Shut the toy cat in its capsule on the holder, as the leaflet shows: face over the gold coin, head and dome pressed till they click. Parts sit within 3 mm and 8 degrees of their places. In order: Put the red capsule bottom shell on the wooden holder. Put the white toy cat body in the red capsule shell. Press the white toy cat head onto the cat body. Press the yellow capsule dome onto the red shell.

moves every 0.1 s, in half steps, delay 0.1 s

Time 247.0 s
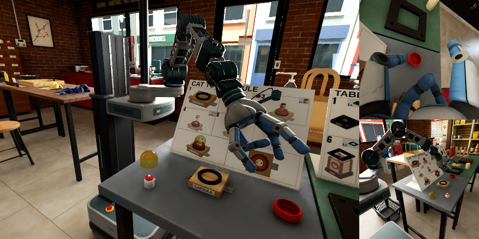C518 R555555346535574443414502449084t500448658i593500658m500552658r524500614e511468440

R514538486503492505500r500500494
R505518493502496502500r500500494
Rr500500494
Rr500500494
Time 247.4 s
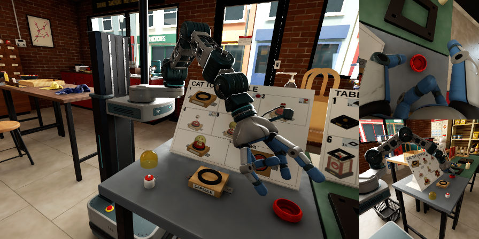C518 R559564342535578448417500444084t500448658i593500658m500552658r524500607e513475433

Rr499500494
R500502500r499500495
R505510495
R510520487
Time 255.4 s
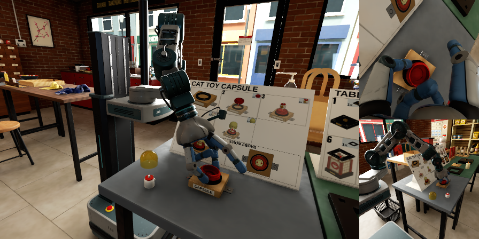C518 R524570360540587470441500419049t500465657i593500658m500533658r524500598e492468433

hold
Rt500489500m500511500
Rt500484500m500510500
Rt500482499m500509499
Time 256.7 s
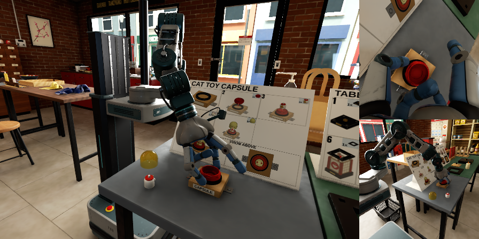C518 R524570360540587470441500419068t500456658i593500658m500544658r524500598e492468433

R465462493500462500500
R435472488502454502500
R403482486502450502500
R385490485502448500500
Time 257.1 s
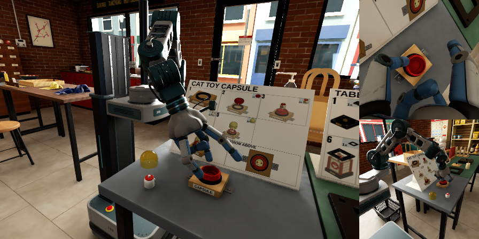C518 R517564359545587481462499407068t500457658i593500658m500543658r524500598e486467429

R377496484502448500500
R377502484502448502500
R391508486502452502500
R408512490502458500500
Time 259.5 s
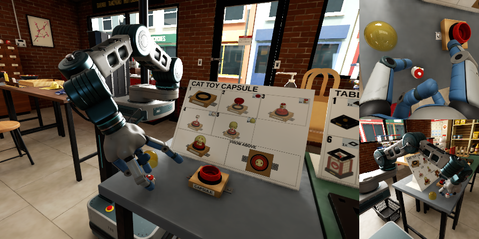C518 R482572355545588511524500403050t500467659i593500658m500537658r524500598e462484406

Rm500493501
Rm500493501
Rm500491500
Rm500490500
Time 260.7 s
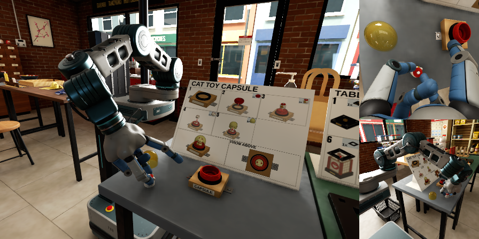C518 R482572355545588511524500403019t500477658i593500658m500514659r524500598e462484406

R500488502500526500500t500511496m500489494
R501480504500544500500
R503474505500560500500
R509470507500568500500
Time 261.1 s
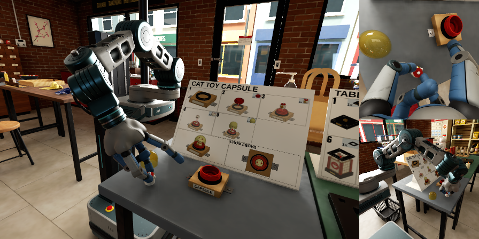C518 R482570355547588500501500400018t500479658i593500658m500516659r524500598e463480411

R517468509500572500500e538450574
R527468508500572500500e547454578
R537470510500572500500
R545472511500572502500
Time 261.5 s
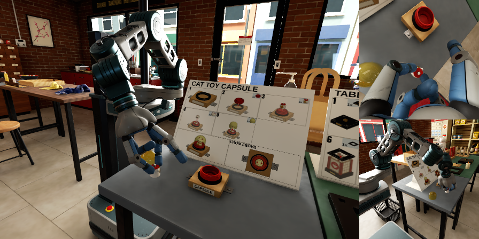C518 R486563356541588477451501413018t500479658i593500658m500516659r524500598e470470426

R553476510500572502500
R561480509500570502500
R565484510500570500500
R568488508500572502500
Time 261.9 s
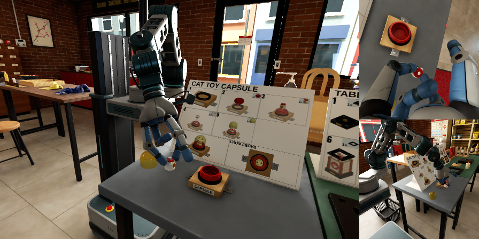C518 R497558358524588460414501449018t500479658i593500658m500516659r524500598e484460441

R568492508500572502500
R568494508500572502500
R568496506500572502500
R566500504500572502500e580532504
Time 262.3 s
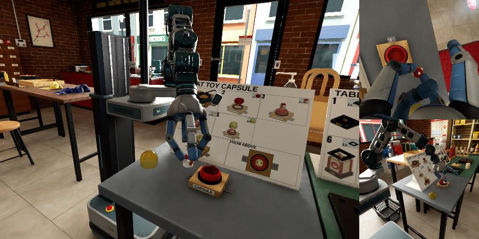C518 R509557360501588453400501500018t500479658i593500658m500516659r524500598e499458448

R560504503500572502500
R554508504500572502500
R546510501500572502500
R538514500502570502500
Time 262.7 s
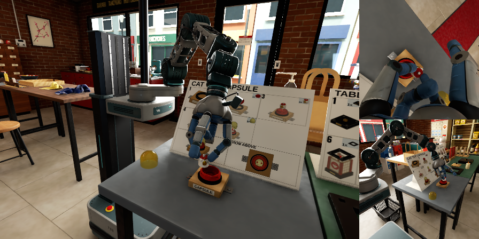C518 R520557360477588459413501549018t500479658i593500658m500516659r524500598e515465447

R529520498502564500500
R518524499500552500500
R508522499500538500500
R502516500500522500500
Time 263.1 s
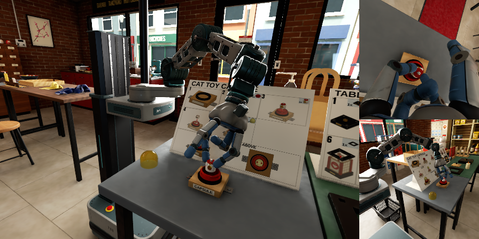C518 R525561361462588472442501581018t500479658i593500658m500516659r524500598e526475438

hold
R500502498500502502500
hold
hold
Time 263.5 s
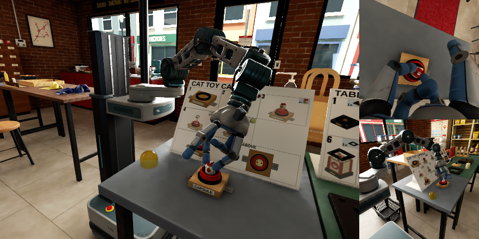C518 R525563361460588475447500585018t500479658i593500658m500516659r524500598e528479435

R500504502496500497500
R499508504493498495500
R502510502
R500508500
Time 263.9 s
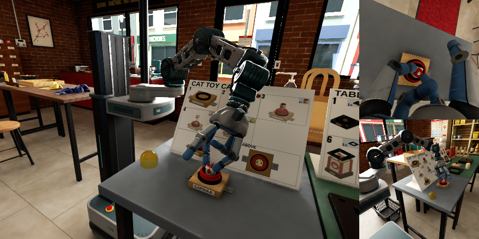C518 R525564361462588472447504585018t500479658i593500658m500516659r524500598e528478437

R500508500
R500506500
R500502500498500500500
hold
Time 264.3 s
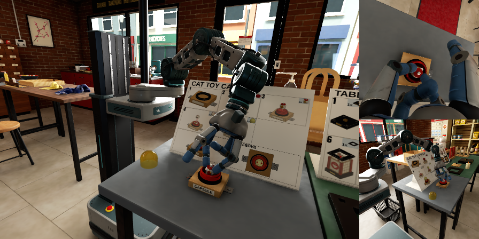C518 R525565361462588472447504585018t500479658i593500658m500516659r524500598e528479437

hold
Rt500488499i502500498m500508500
R500500500t500490497i491500503m500507500
Rt500490497m500507500
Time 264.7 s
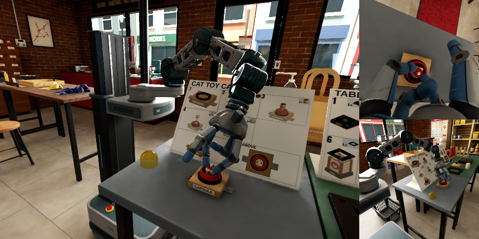C518 R525565361462588471447505585023t500475657i594500657m500518659r524500598e528479437

Rt500493499i489500503m500508500
Rt500498502i492500502m500508500
Rt500501503i494500501m500508501
Ri494500500
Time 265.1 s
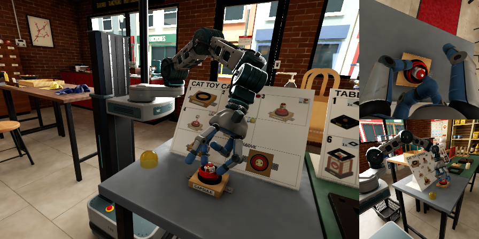C518 R525565361462588471447505585040t500467657i582500660m500526658r524500598e528479437

Ri495500500m500501502
Rt500501500i495500500m500495501
Ri494500500m500493501
Ri494500500m500493501
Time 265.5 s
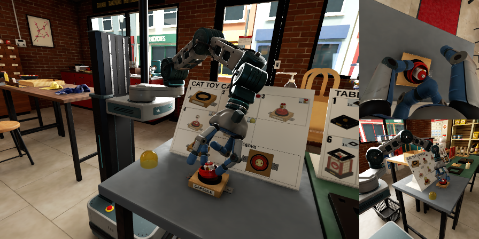C518 R525565361462588471447505585037t500469658i576500661m500525660r524500598e528479437

Ri494500500m500492500
Ri494500500m500495499
Ri494500499m500499498
Ri494500499m500504499
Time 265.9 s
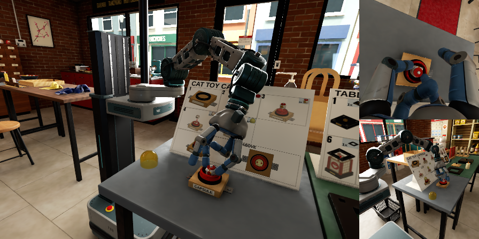C518 R525565361462588471447505585029t500469658i569500661m500517659r524500598e528479437

R500494500i494500499m500506500
R500482500t500501500i494500499m500506500
R500474500i494500499
R500472500t500502499i494500498m500502499
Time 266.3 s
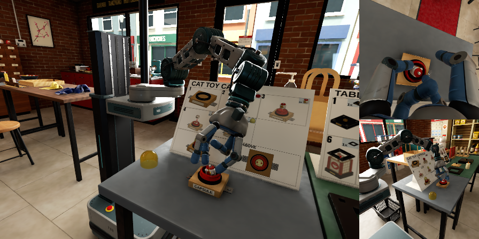C518 R525563361462588471447505584034t500470658i562500659m500522659r524500598e527478438

R500476500i494500498
R500480500
R500486500
hold
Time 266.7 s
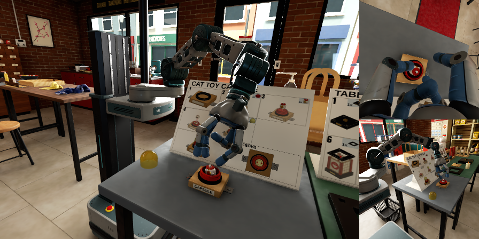C518 R525558361462588471447505585033t500472657i556500657m500524658r524500598e527475438

hold
hold
R497506508
R496514516
R495520519
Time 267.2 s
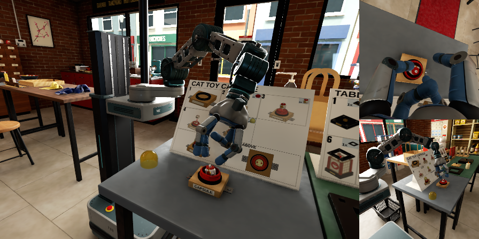C518 R525559362462588471447505585033t500472657i555500657m500524658r524500598e527475439

R496520516
R497518508
R500514502
R500510500
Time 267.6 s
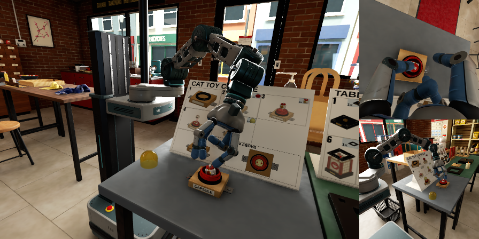C518 R524563364462588471447505585033t500472657i555500657m500524658r524500598e527476441

R500506500
hold
R500502500
hold
hold
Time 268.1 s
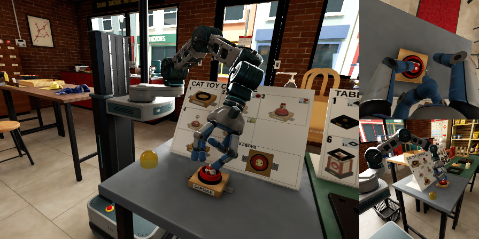C518 R524564364462588471447505585033t500472657i555500657m500524658r524500598e527476441

Rt500500501
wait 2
R498502502t500499501
R498502502502500502500
R496502501t500499500
R496502501t500500499
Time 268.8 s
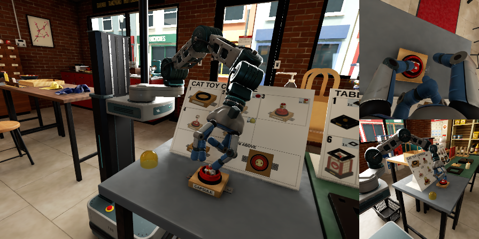C518 R524564365461588471447504584034t500471658i555500657m500524658r524500598e527476441

Rt500500498
Rt500501498
Rt500501499
Rt500500501
hold
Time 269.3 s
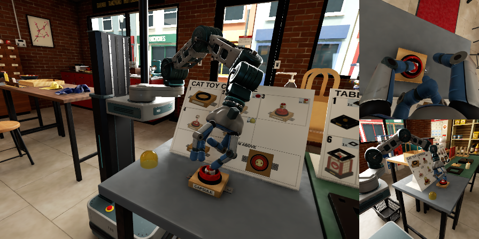C518 R523564365461588472447504585033t500472657i555500657m500524658r524500598e527476441

R500498500
R503490496500496500500
R505480491500490500500
R511472481502480500500
R516468474506472503500
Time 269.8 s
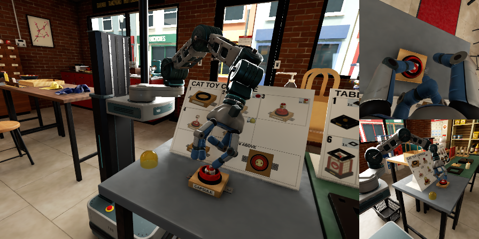C518 R524562364462588470444504583033t500471658i555500657m500524658r524500598e526475441

R516470472506470503500
R511478477504474503500
R506486487502484500500
hold
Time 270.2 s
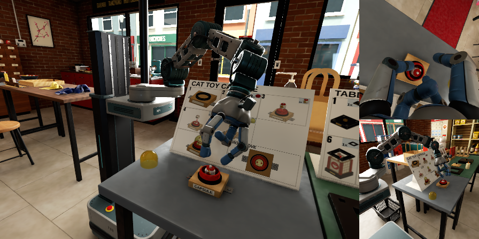C518 R527556359467588466429500570033t500471658i555500657m500524658r524500598e525472440

hold
hold
hold
hold
Re497488493
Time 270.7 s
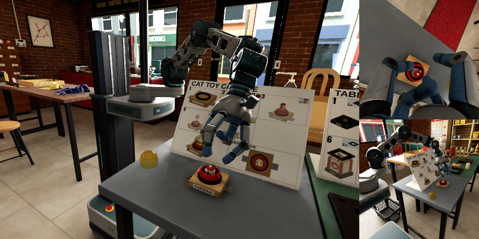C518 R527556358468588466427500568033t500471658i555500657m500524658r524500598e525472440

R502500500e494472487
Re492470485
Re492472483
Re490474482
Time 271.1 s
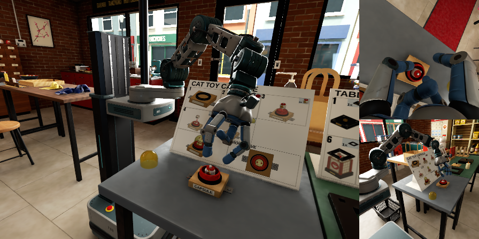C518 R528556358468588466427500568033t500471658i555500657m500524658r524500598e524468438

Re490476482
Re488480482
Re488482482
Re487484482
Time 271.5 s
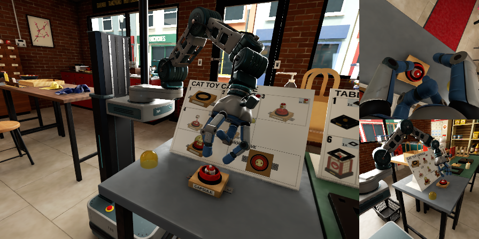C518 R528556358468588466427500568033t500471658i555500657m500524658r524500598e522463434

Rt500494500i488500501m500510500r494500517e484486484
R497486504502486498500t500490500i483500500m500515500r448500556
R497468508502468498500m500513500r442500556
R497446520502450498500t500495500r447500540
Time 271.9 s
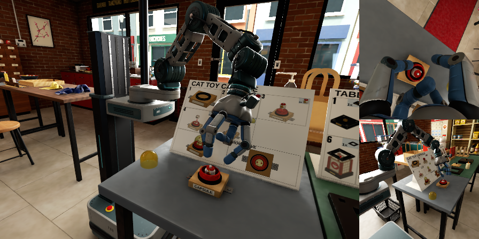C518 R527555358469588465425500566045t500467658i547500658m500530658r517500617e519459432

R499434534504438499500r468500515
R498428554504432499500
R501424575504430499500r494500502
R503426587506428499500
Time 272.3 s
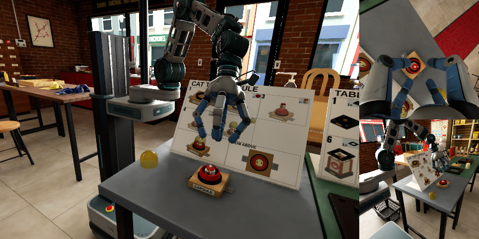C518 R528542365487589457404500529057t500462658i539500657m500538658r464500657e506447445

R502430593506428499500e404476599
R500432593506430501500
R503432591508430501500
R505432592508430503500
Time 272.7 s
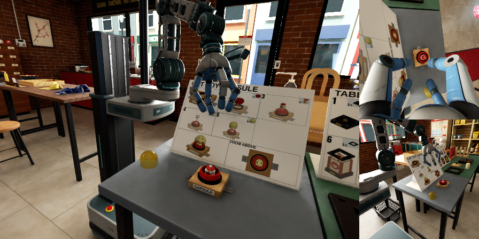C518 R529527384509590458403500478057t500462658i539500657m500538658r462500658e486441467

R505430590508430503500
R505428588506430503500
R506424584506428503500
R506424582505428505500
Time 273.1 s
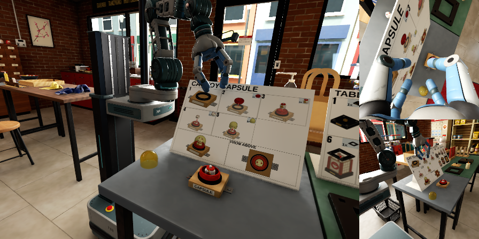C518 R530512403526592470426499433057t500462658i539500657m500538658r462500658e472446482

R504424580505428505500
R504434571505432505500
R501450561505440505500
R503472549505452505500
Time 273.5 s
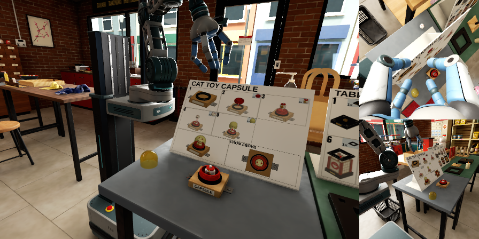C518 R532497421534593487468498405058t500462658i539500657m500538658r462500658e464448480

R503490537504466503500
R503498523504480501500
hold
hold
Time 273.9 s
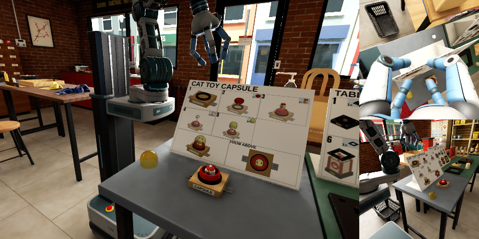C518 R532493429535594497493499400057t500462658i539500657m500538658r462500658e461446472

hold
hold
R520498499499498504500
R545496499497496504500
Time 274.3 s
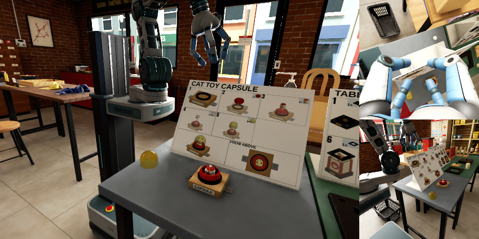C518 R532493429535594498494500400057t500462658i539500657m500538658r462500658e461446471

R575502501492496501500
R592512504484496496500
R606528510479496489500
R610544508476498484500
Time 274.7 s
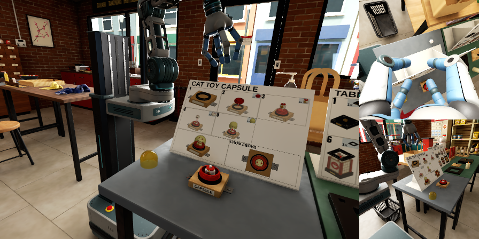C518 R546494429534594495497496400058t500462658i539500657m500538658r462500658e470444473

R605560503476498482500
R597574500478496485500
R592584495482494487500
R586592493487492494500
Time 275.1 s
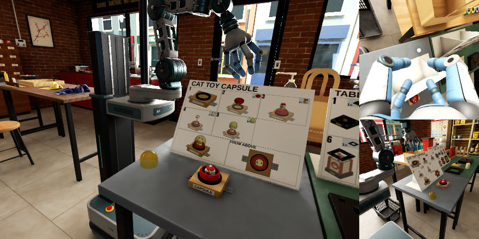C518 R568506430544588484499482402058t500462658i539500657m500538658r462500658e479443479

R581598486495492503500
R574604481502490514500
R567608473508488527500
R558612466513488536500
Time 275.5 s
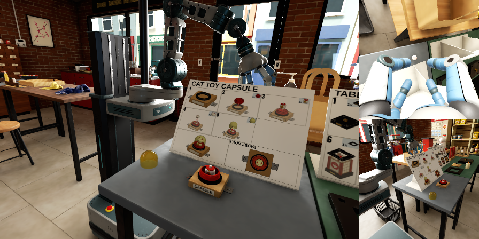C518 R585526427542589483506479402058t500462658i539500657m500538658r462500658e499441470

R549616459516490541500
R539616457516490543500
R526610461513490536500
R517598470508492527500
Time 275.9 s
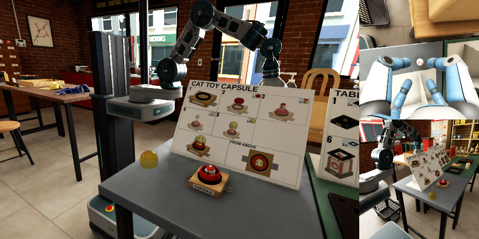C518 R595550420514599496518493402058t500462658i539500657m500538658r462500658e528455453

R509574479502494516500
R504552486499496508500
R501526494
hold
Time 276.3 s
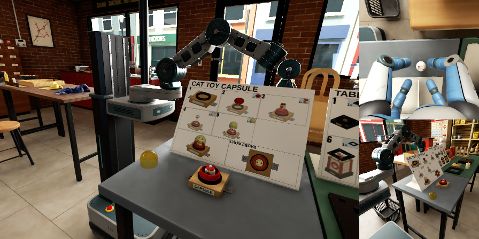C518 R597567415499600500524500403058t500462658i539500657m500538658r462500658e540470445

R500500500500500498500
hold
hold
R505510497t500505500i495500500m500495500r505500500
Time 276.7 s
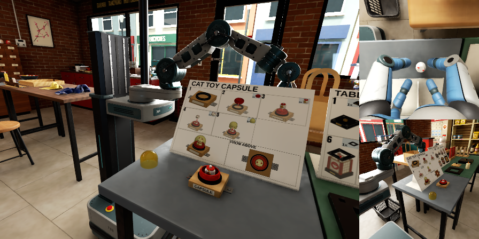C518 R597568415500600500524500403058t500462658i539500657m500538658r462500658e540471445

R508522497
R507530497
R502528498t500506498i491500497m500490497r510500497
R500522500t500501500i499500500m500499500r501500500
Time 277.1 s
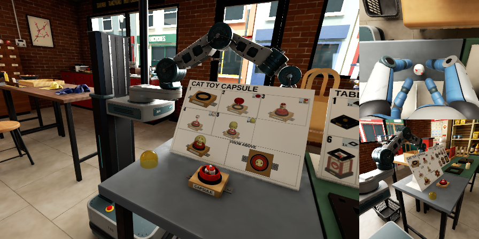C518 R599572415500600500524500403049t500466658i534500657m500534658r466500658e542473444

R500518500m500501500r499500500
Rt500498501
hold
hold
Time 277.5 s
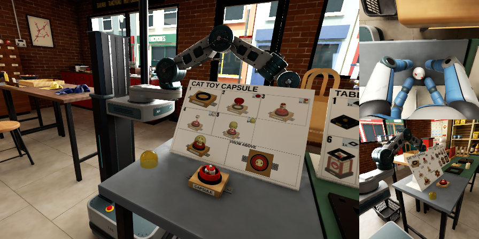C518 R598576415500600500524500403046t500467657i532500657m500532657r468500657e543475444

R500500500
hold
Rt500505500i496500500m500495500r505500500
hold
Rt500505500i495500500m500495500r505500500
Rt500505500i495500500m500495500r505500500
Rt500505500i496500500m500495500r505500500
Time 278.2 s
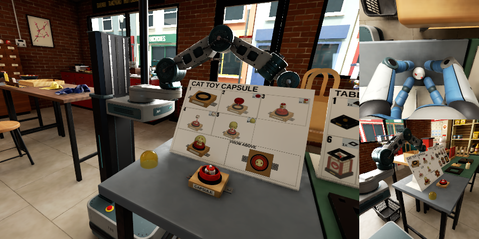C518 R598576415500600500524500403038t500472658i529500657m500529657r471500657e543475444

Rt500505500i495500500m500495500r505500500
Rt500505500i495500500m500495500r505500500
Rt500505500m500495500r505500500
Rt500505500i495500500m500495500r505500500
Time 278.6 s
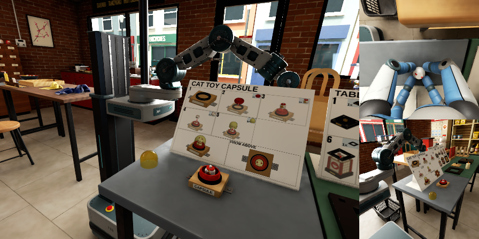C518 R598576415500600500524500403027t500478658i524500657m500523657r477500657e543475444

Rt500500499i495500500m500500499r500500499
Rt500503498i498500499m500496498r504500498
Rt500507497i493500497m500490496r509500496
Rt500509497i491500495m500488495r512500495
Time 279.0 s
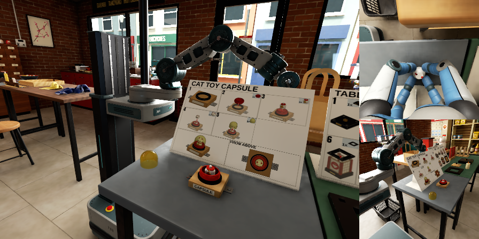C518 R599576415500600500524500403025t500479657i522500658m500523658r478500658e543475444

Rt500508497
hold
hold
R500478502500496500500
